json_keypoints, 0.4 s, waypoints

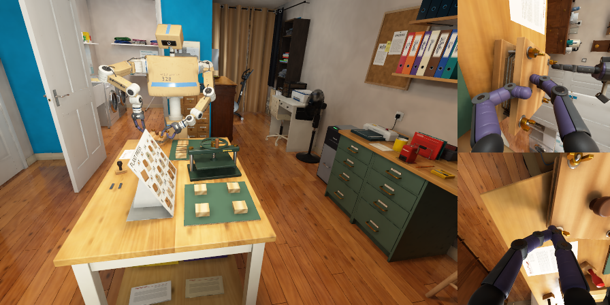R 309 -299 896, -1 0 -100, 44 90 0, 0, tips 0 24 137, 0 34 158. L 350 -141 872, -5 -90 -44, -4 -44 90, 0, tips 0 1 147, 0 -11 109. Base. Camera 1986 -214 1464, -85 32 -41, 33 94 5
{"right": {"points": [309.4, -299.5, 1016.0, 304.3, -308.3, 896.0, 313.1, -290.3, 895.9], "thumb": [0.0, 23.9, 137.2], "index": [0.0, 34.2, 157.5]}, "left": {"points": [356.7, -33.0, 925.1, 349.9, -145.0, 881.4, 350.7, -136.2, 863.4], "thumb": [0.0, 0.5, 146.5], "index": [0.0, -10.7, 108.9]}, "base": [0.0, 0.0, 0.000]}

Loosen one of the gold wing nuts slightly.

{"right": {"points": [332.6, -286.2, 1016.5, 327.6, -295.1, 896.5, 336.4, -277.1, 896.5], "thumb": [0.0, 32.8, 130.3], "index": [0.0, 21.5, 156.4]}, "left": {"points": [355.6, -35.1, 924.7, 348.6, -147.4, 881.6, 349.4, -138.7, 863.6], "thumb": [0.0, -0.3, 146.7], "index": [0.0, -10.6, 110.5]}, "base": [-0.1, -0.2, -0.001]}
